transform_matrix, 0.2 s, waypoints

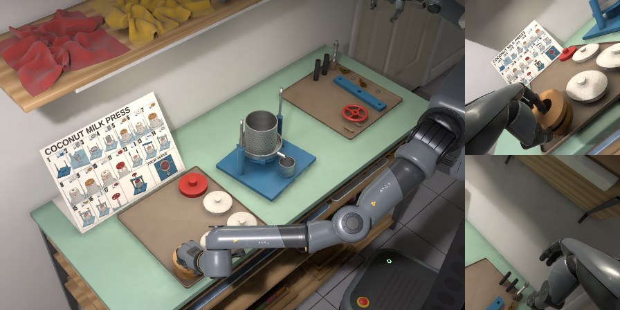R 490 -403 1161, 35 0 -94, 94 0 35, 66, tips 17 5 123, 27 88 125, 6 88 125, -13 40 66. L 520 670 832, 19 -1 -98, -95 25 -19, 14, tips 16 -22 124, 25 -61 125, 6 -44 67, -13 -40 58. Base. Camera -144 1377 2236, 42 -57 -70, -81 -59 0
right matrix: -0.004 0.938 0.346 0.490 1.000 0.004 0.002 -0.403 0.000 0.346 -0.938 1.161; gripper: 0.066; thumb: 0.017 0.005 0.123; index: 0.027 0.088 0.125; middle: 0.006 0.088 0.125; ring: -0.013 0.040 0.066
left matrix: -0.246 -0.950 0.191 0.520 -0.968 0.249 -0.008 0.670 -0.040 -0.187 -0.981 0.832; gripper: 0.014; thumb: 0.016 -0.022 0.124; index: 0.025 -0.061 0.125; middle: 0.006 -0.044 0.067; ring: -0.013 -0.040 0.058
base: 0.000 0.000 0.000

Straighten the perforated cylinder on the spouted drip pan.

right matrix: -0.004 0.938 0.346 0.489 1.000 0.004 0.002 -0.403 0.001 0.346 -0.938 1.161; gripper: 0.067; thumb: 0.017 0.004 0.123; ring: -0.013 0.040 0.067
left matrix: -0.264 -0.947 0.181 0.518 -0.963 0.269 0.003 0.664 -0.052 -0.173 -0.983 0.858; gripper: 0.001; thumb: 0.018 -0.034 0.121; index: 0.024 -0.051 0.121; middle: 0.006 -0.044 0.064; ring: -0.013 -0.041 0.058
